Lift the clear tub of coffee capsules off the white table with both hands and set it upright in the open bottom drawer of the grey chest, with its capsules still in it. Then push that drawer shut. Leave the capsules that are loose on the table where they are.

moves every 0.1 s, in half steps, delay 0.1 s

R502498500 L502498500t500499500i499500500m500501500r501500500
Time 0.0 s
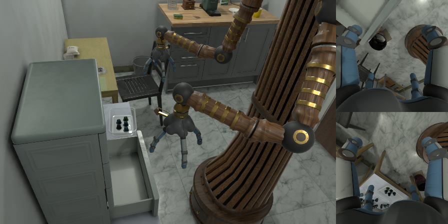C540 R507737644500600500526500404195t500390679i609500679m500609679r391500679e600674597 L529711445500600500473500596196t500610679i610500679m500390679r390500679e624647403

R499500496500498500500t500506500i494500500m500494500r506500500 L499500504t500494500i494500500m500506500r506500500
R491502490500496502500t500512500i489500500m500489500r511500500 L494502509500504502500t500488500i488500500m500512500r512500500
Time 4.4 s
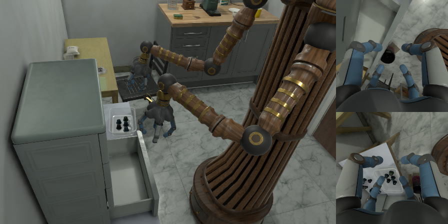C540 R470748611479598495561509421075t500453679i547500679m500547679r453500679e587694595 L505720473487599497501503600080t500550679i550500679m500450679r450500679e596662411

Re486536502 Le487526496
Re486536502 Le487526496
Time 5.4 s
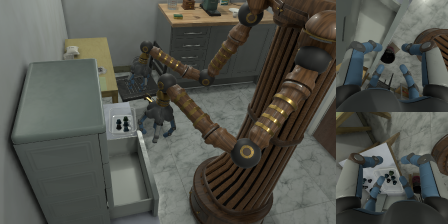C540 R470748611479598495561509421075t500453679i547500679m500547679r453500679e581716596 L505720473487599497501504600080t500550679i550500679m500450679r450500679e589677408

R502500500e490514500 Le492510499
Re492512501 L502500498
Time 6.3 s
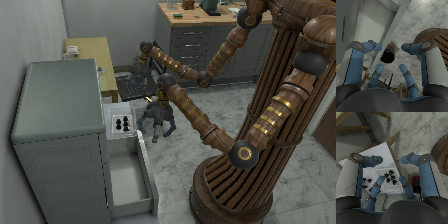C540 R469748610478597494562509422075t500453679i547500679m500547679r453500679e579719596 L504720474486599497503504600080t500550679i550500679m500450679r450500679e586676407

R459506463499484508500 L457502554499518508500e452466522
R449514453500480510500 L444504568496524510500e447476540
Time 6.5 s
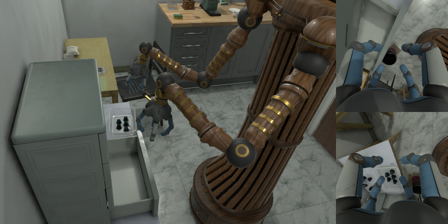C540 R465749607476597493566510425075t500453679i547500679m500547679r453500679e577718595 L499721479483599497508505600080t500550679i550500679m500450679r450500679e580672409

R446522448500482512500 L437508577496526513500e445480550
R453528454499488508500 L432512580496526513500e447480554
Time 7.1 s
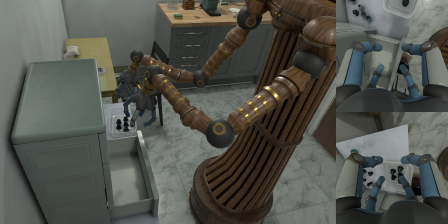C540 R450759594472595489573514433075t500453679i547500679m500547679r453500679e572716593 L477726505471596499536512593080t500550679i550500679m500450679r450500679e564668429

R490544486 L439538573498520514500e469496568
R493534491 L444546568498516510500e472498572
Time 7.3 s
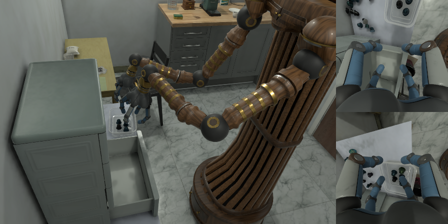C540 R449764592471595489573514433075t500453679i547500679m500547679r453500679e572716593 L469729514467594500543515589080t500550679i550500679m500450679r450500679e560667437

R497520493 L449550561499512508500e478502571
R501508496 L462552546e486508562
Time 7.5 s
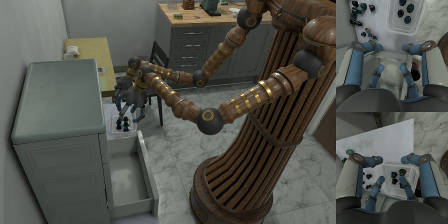C540 R447768592471595489573515433075t500453679i547500679m500547679r453500679e572715592 L463735521465594501547517586080t500550679i550500679m500450679r450500679e557667445

L475552530501502504500e492512551
L485552520e497514542
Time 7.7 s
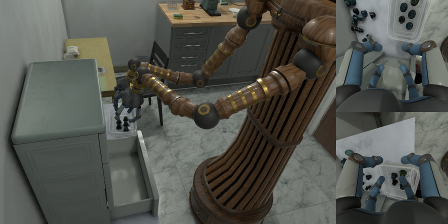C540 R447769591471595489573515433075t500453679i547500679m500547679r453500679e572716592 L459741526464593501549518586080t500550679i550500679m500450679r450500679e556668451

L489556516e501514541
L492558513
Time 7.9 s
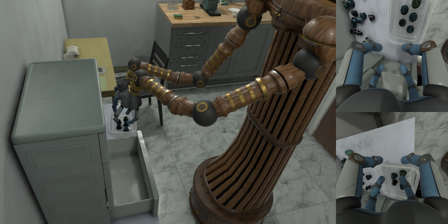C540 R447768591471595489573515433075t500453679i547500679m500547679r453500679e572716592 L457747528464593501549518586080t500550679i550500679m500450679r450500679e556669455

L492560511
L494560509
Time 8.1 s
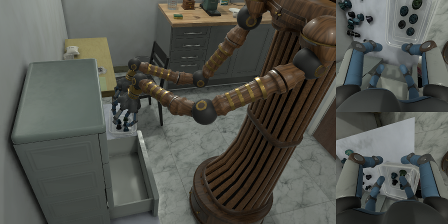C540 R447768591471595489573515433075t500453679i547500679m500547679r453500679e572716592 L455753530463593502549518586080t500550679i550500679m500450679r450500679e557671459

L497558506
L500544502
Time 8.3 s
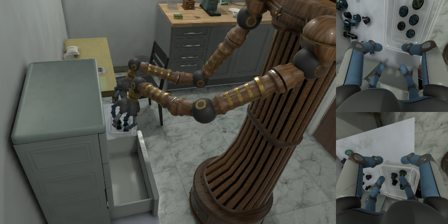C540 R447769591471595489573515433075t500453679i547500679m500547679r453500679e572716592 L454760531463593502549518586080t500550679i550500679m500450679r450500679e557673463

L502530500
L503514496
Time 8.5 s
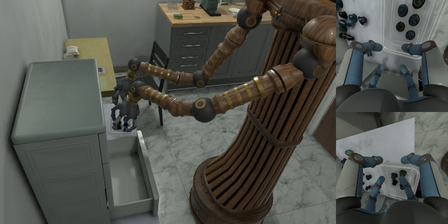C540 R447768591471595489573515433075t500453679i547500679m500547679r453500679e572716592 L454765532463593502549518586080t500550679i550500679m500450679r450500679e558674465

Le495494505
hold
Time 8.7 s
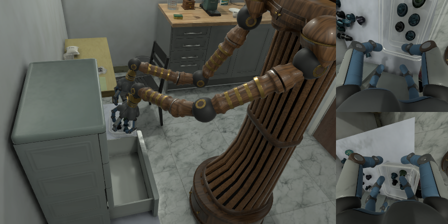C540 R447768591471595489573515433075t500453679i547500679m500547679r453500679e572716592 L454766532463593502549518586080t500550679i550500679m500450679r450500679e558674465

hold
hold
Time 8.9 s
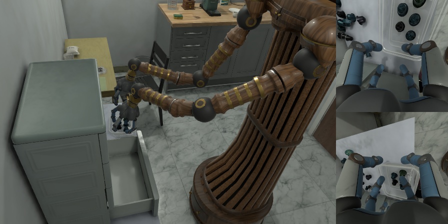C540 R447768591471595489573515433075t500453679i547500679m500547679r453500679e572716592 L454766531463593502548518586080t500550679i550500679m500450679r450500679e558673465

hold
R505506497t500505500i495500500m500495500r505500500 L507508497t500495500i495500500m500505500r505500500
R505516493 L509520495
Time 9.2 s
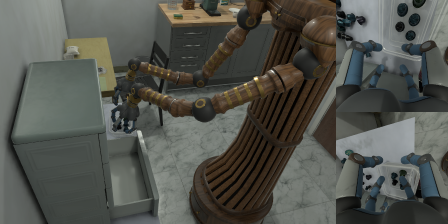C540 R447769591471595489573515433074t500453679i547500679m500547679r453500679e572716592 L454766531463593502549518586080t500549679i550500679m500450679r450500679e558674465

R508530489502498498500t500505500i495500500m500495500r505500500 L509536495500498500500t500495500i495500500m500505500r505500500
R508540487t500505500i495500500m500495500r505500500 L509546495t500495500i495500500m500505500r505500500
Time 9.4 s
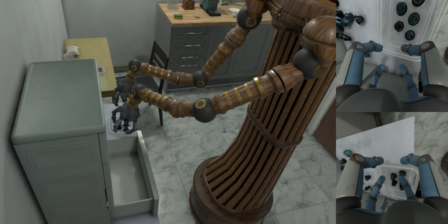C540 R448771590471595489573515433066t500457679i543500679m500543679r457500679e572716592 L455770531463593502548518586072t500545679i546500679m500454679r454500679e559675466

R506540487t500505500i495500500m500495500r505500500 L508546499t500495500i495500500m500505500r505500500
R504532488t500505500i495500500m500495500r505500500 L506540501t500495500i495500500m500505500r505500500
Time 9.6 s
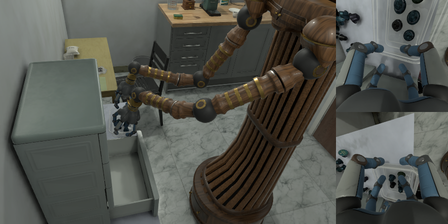C540 R448776589472595490574515434061t500460679i541500679m500541679r459500679e573716592 L455775531463593501548518586066t500542679i543500679m500457679r457500679e560677469

R506524491t500505500i495500500m500495500r505500500 L503528507t500495500i495500500m500505500r505500500
R505518493t500505500i495500500m500495500r505500500 L503518507t500495500i495500500m500505500r505500500
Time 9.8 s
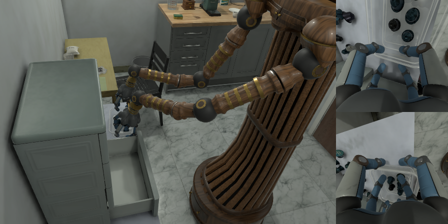C540 R449780588472595490574515434055t500463679i538500679m500538679r462500679e574717591 L456780531463593501548518586060t500539679i540500679m500460679r460500679e560678472

Rt500505500i495500500m500495500r505500500 L504508503t500495500i495500500m500505500r505500500
R502500498t500505500i495500500m500495500r505500500 Lt500495500i495500500m500505500r505500500
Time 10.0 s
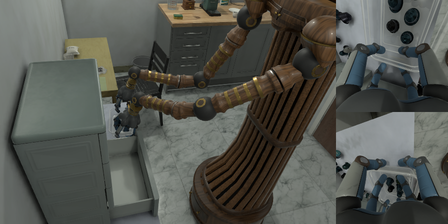C540 R449782587472595490574515434049t500466679i535500679m500535679r465500679e574717591 L456782532463593501548518586054t500536679i538500679m500462679r463500679e560678473

Rt500505500i495500500m500495500r505500500 Lt500495500i495500500m500505500r505500500
Rt500505500i495500500m500494500r506500500 Lt500495500i495500500m500505500r505500500
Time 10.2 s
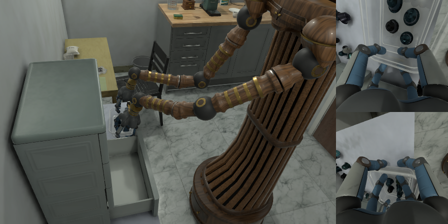C540 R449782587472595490574515434043t500469679i532500679m500532679r468500679e574717591 L456782532463593501548518586048t500533679i535500679m500465679r465500679e561678473

Rt500505500i494500500m500494500r506500500 Lt500495500i495500500m500505500r505500500
Rt500505500i494500500m500494500r506500500 Lt500495500i495500500m500505500r505500500
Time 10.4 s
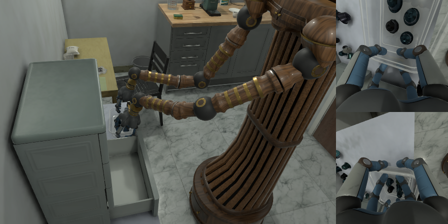C540 R449782587472595490574515434037t500472679i529500679m500529679r471500679e574717591 L456782532463593501548518586042t500530679i532500679m500468679r468500679e561678473

Rt500505500i494500500m500494500r506500500 Lt500495500i495500500m500505500r505500500
Rt500505500i494500500m500494500r506500500 Lt500495500i495500500m500505500r505500500
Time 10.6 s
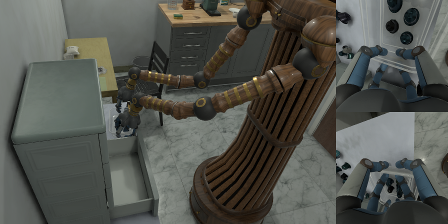C540 R449782587472595490574515434030t500475679i526500679m500525679r475500679e574717591 L456782532463593501548518586036t500527679i529500679m500471679r471500679e561678473

Rt500505500i494500499m500494499r506500499 Lt500495500i495500500m500505500r505500500
Rt500505500i494500499m500494499r506500499 Lt500495500i495500500m500505500r505500500
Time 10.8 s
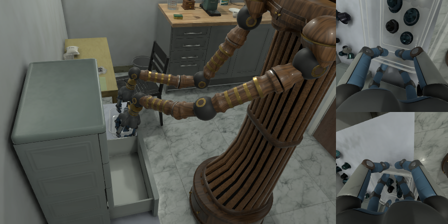C540 R449782587472595490574515434024t500479679i522500679m500522679r478500679e574717591 L456782532463593501548518586030t500524679i526500679m500474679r474500679e561678473

Rt500505500i494500500m500494500r506500500 Lt500495500i494500500m500506500r506500500
Rt500505500i495500500m500495500r505500500 Lt500495500i494500500m500506500r506500500
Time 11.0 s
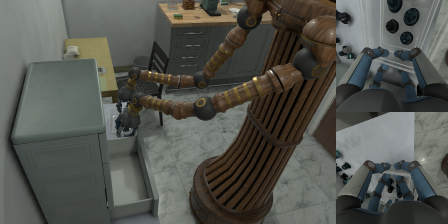C540 R449782587472595490574515434017t500482679i519500679m500519679r481500679e574717591 L456782532463593501548518586025t500521679i523500679m500477679r477500679e561678473

Rt500505500i495500500m500495500r505500500 Lt500495500i494500500m500506500r506500500
Rt500501500i494500500m500494500r506500500 Lt500495500i494500500m500506500r506500500
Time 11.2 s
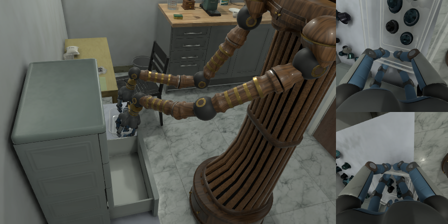C540 R449782587472595490574515434012t500484679i516500679m500516679r484500679e574717591 L456782532463593501548518586018t500518679i520500679m500480679r480500680e561678473

Ri495500500m500499500r501500500 Lt500495499i494500499m500506499r501500499
Rt500503499i498500499m500497499r503500499 Lt500494500i494500499m500502499
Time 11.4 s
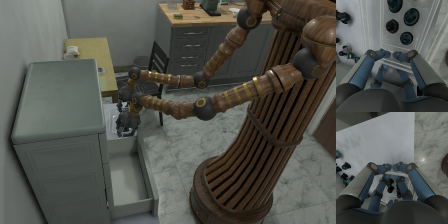C540 R449782587472595490574515434011t500484680i514500680m500514680r485500680e574717591 L456782532463593501548518586013t500514679i517500680m500482680r482500680e561678473

Rt500508496i494501495m500493495r507499495 Lt500495500i494500500
Rt500510495i490501493m501488493r512499493 Lt500495500i495500500
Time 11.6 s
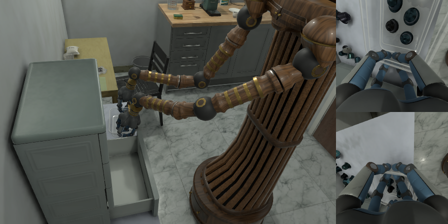C540 R449782588472595490574515434010t500484680i513499680m499514680r485500680e574717591 L456782532463593501548518586009t500511679i514500679m499483680r482500679e561678473

Rr512499493 Lt500501499i494500499
Rt500508496i490501495 L504496501t500497498i496501497m501504498r503501499
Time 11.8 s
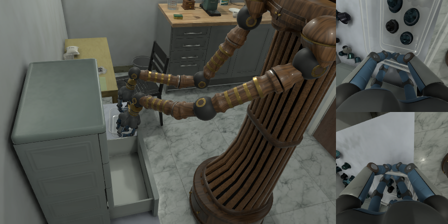C540 R449782587472595489574515434007t500486679i512499678m499513679r487501679e574717591 L456782532463593501548518586008t500510680i512499680m499483680r481499679e561678473

Rt500509495i489501494m501488493r513499493 Lt500493496i490501494m501510495r508501496
Rt500510495i487501493m501486492r514499492 Lt500489494i486501491m501514492r513501493
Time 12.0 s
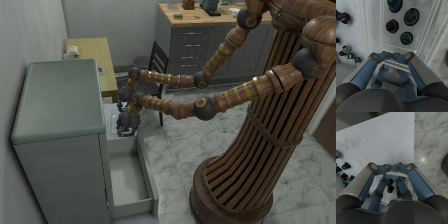C540 R449782588472595489574515434006t500487679i512499678m499513679r487501679e574717591 L456782532463593501548518586008t500511679i512499680m499483679r481499679e561678473

Ri487501492r515498491 Lt500492496i488501493m501511494r510501495
Lt500492496
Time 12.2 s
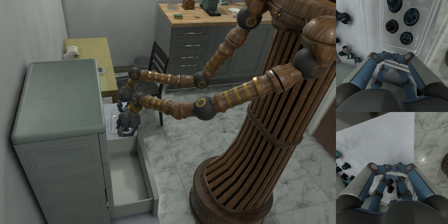C540 R449782588472595489574514434006t500487679i512499678m499512678r487501678e574717591 L456782532463593501548518586004t500509678i511499679m498485678r483499678e561678473

R502494498 L502492498t500491495i486501492m502512493r511501494
R502488498 L502486498m502513493
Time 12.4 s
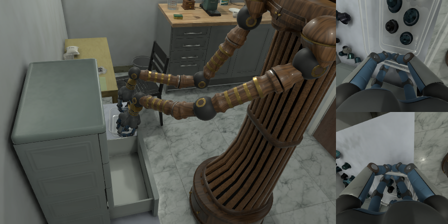C540 R449782588472595489574514434005t500487679i512499678m499512678r487501678e574717591 L456782532463593501548518586004t500509679i511498679m498485678r484499678e561678473

R502476498 L502474498t500490494i485502491r512502493
R502462498 L504462499e490484486
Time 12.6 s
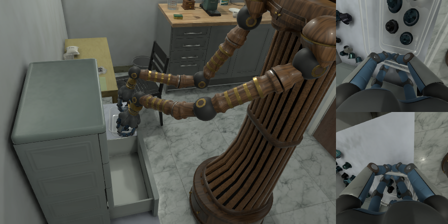C540 R449779588472595489574514434005t500487679i512499678m499512678r487501678e574717591 L455779532463593501548518586004t500509678i511498679m498485678r484498677e560678471

R502454498 L504454501m502514492
R502452498 L502450498i484502491
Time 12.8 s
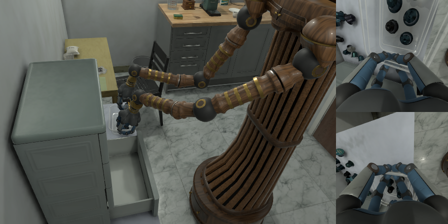C540 R449775588471595489574515434005t500487679i512499678m499512678r487501678e573716591 L456774532463593501548518586004t500508678i511498679m498485678r484498677e559676468

R502458498 L504458499
R502472498 L502472498m503514492
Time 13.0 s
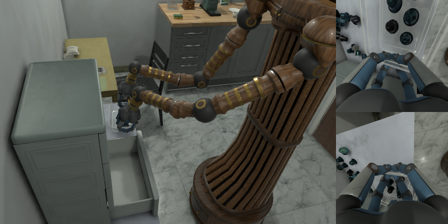C540 R449770587471595489574515434005t500487679i512499678m499512678r487501678e573716591 L456770532463593502548518586004t500508678i511499679m498485678r484498677e559676466

R502484498 L502484500t500492495i487501492m503512494r509503495
Rt500510494i487502492m502486492 Lt500493496i488501493m503510495r508503496
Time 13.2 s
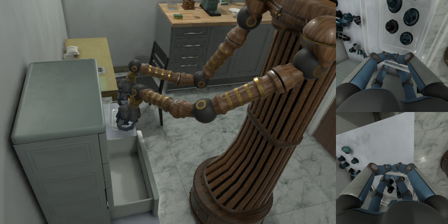C540 R449768588472595489574515434005t500487679i512499678m499512678r487501678e573716591 L456768532463593502548518586004t500509678i511498679m498485678r484498677e559675465

R502496498
Lt500491495i487501492m503512493r510503495
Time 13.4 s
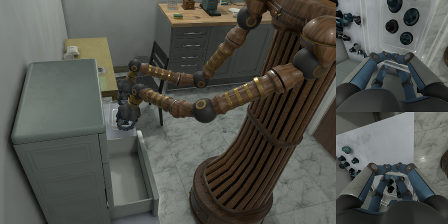C540 R449768588472595489574514434005t500487678i512499678m499512678r487501678e573716591 L456768532463593501548518586004t500509678i511499679m498485678r484498678e559675465

Li485501491m503514492r511503494
R503492496 L502490498t500490494r512503493
R503480496i487503493m503486492r514497492 L502480498
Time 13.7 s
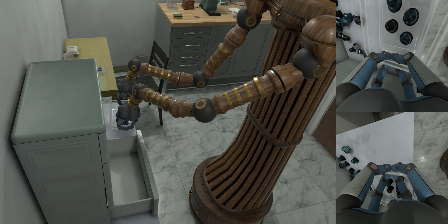C540 R449768588472595489574514434005t500487678i512499678m499512678r487501678e573716591 L456768532463593501548518586004t500509678i511499679m498485678r484498678e559675465

R501460494 L505460495500498500500
R502438488 L506436491e487476478
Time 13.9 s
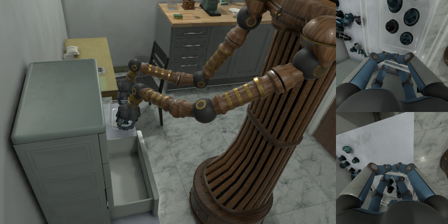C540 R449765587472595489574514434005t500487678i512499678m499512678r487500678e572716591 L456766532463593501548518586004t500509678i511498679m498485678r484498677e558674463

R504418478500498498500 L505416481500498498500e485468465
R505406468 L509404471e489470456
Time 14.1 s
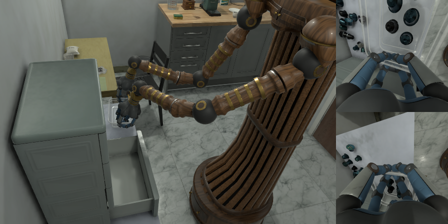C540 R449758586472595489574514434005t500487678i512499678m499512678r487500678e570715591 L456758531463593501547518586004t500509678i511498679m498486678r484498677e557671458

R508412451502496498500 L514410454500498498500i484501491e497478445
R514430427 L520430430500496498500m504514492e507486432
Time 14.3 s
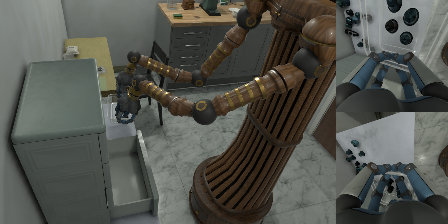C540 R449748582472595489574514434005t500487678i512499678m499512678r487501678e568714590 L457747527463593501547517587004t500509678i511499679m498486678r484498677e557669451

R519452408500496498500 L525452411500496498500r511504494e519496424
R521472398500496498500 L529472399500496498500e529504422
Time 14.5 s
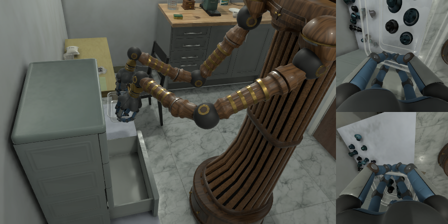C540 R451741574473596489575514435005t500487678i512499678m499512678r487500678e567713587 L459741519464593501545517587004t500509678i511499679m498486678r484498677e559669442

R523484394502496500500 L531484398500496498500e535508423
R523490394502494500500 L533490398498496498500e541510426
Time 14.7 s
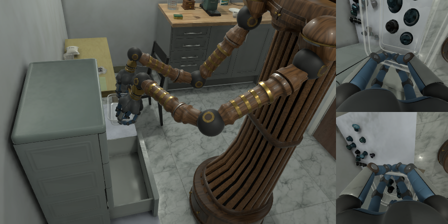C540 R453739562473596488576513437005t500487678i512499678m499512678r487500678e567713584 L462739507464593500544517588004t500509678i511499679m498486678r484498677e564670432

R525494395500494500500 L533494398498494498500e544510430
R525496395500494500500 L533496398500494498500e548510433
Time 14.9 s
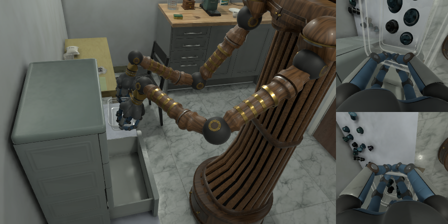C540 R455738551474596488578514438005t500487678i512499678m499512678r487500678e567713580 L465738496464593499543517589004t500509678i511498679m498486678r484499677e569671424

R523498394500494498500 L535496398500494498500e547508435
R521498394501494496500i487504492m503487493r514496492 L535498398501494496500e546504441
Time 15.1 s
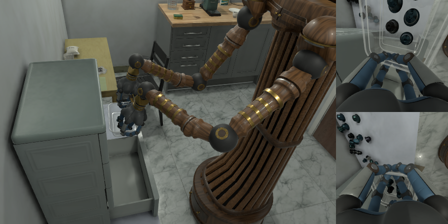C540 R458738539474596488579513440005t500487678i512499678m499512678r487500678e567712577 L469738485464593499541517590004t500509678i511499679m498486678r484498678e575672416

R521498394501494494500 L533500398501494492500e543500446
R523498394503494492500 L531498398502494490500e540498452
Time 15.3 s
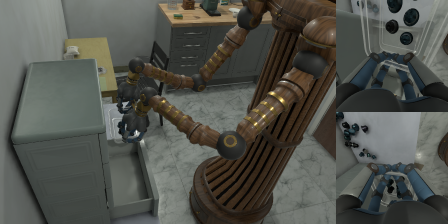C540 R460738527476596487580512442005t500487678i512499678m499512678r487500678e565711573 L472738473466594499539516591004t500509678i511498679m498485678r484498678e581673409

R525498395503496492500 L529498397502496490500e540496454
R525498397501498492500 L529500397501498492500e537492458
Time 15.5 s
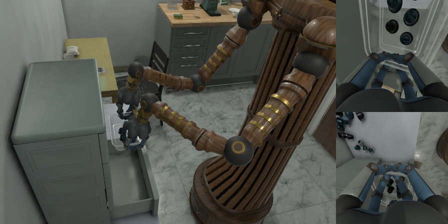C540 R462738516480597488582510443005t500487679i512499678m499512678r487500678e562708568 L475738462469595499538514591004t500509678i511498679m498485678r484498678e586673403

R525500397501498492500 L527500397502500490500e537490461
R525502397503498492500 L525502397502500490500m505514492e532488465
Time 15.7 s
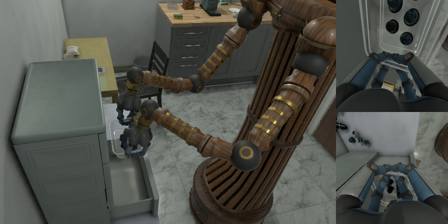C540 R465738504483598488582508444005t500487678i512499678m499512678r487500678e560705562 L478738450472596499538512592004t500509678i511499679m498485678r484498677e591672398

R524504403503500492500 L524504405502498490500e525488470
R520504414501500492500 L522504416502498490500e518488479
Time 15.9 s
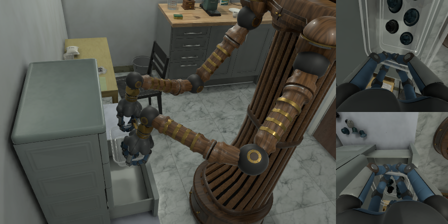C540 R468739492486599490583506444005t500487679i512499678m499512678r487500678e557701556 L481739438475597500539510592004t500509678i511499679m498485678r484498677e595671394

R515502436501500494500 L517502436501500492500r511505494e510490486
R511500459501500496500 L511500459501500494500
